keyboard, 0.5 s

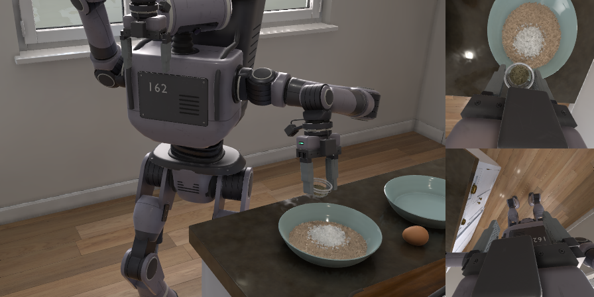R -186 356 1267, 0 100 0, -95 0 30, 94. L 239 586 1062, 8 95 -32, -89 -8 -45, 58. Camera 689, 1 42 91, 100 -2 0

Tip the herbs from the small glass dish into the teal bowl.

L> a2 s53 i4 q10 j15 x10
